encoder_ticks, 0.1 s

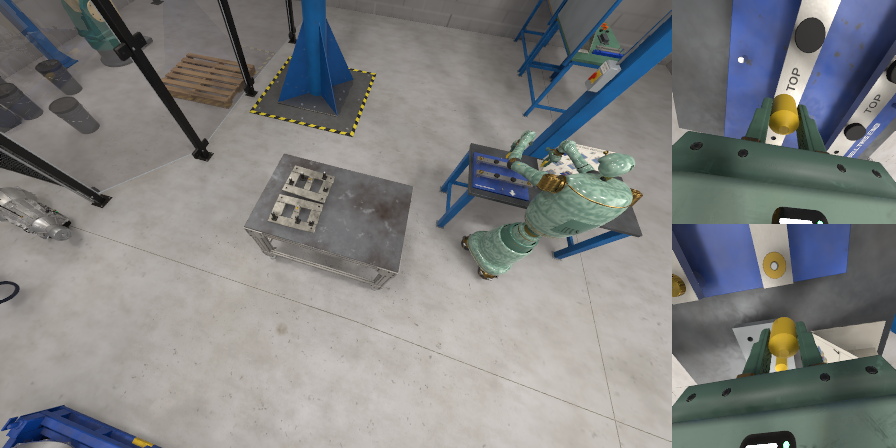R joints 71 3 -50 64 96 -135 4, 582 -55 167, 0 0 -100, 100 0 0, 31. L joints 68 20 -40 65 97 -136 -15, 612 237 167, 0 0 -100, -100 0 0, 31. Torso joints 289. Base. Camera -1143 1451 1613, 45 8 -89, 22 -97 3
2853,2080,1483,2771,3141,513,2090,31,2825,2281,1595,2788,3147,503,1881,31,289,0,0,2048

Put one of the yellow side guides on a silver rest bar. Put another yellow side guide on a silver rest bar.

2854,2080,1483,2771,3141,513,2091,0,2825,2281,1595,2788,3148,503,1881,0,289,2,48,2058
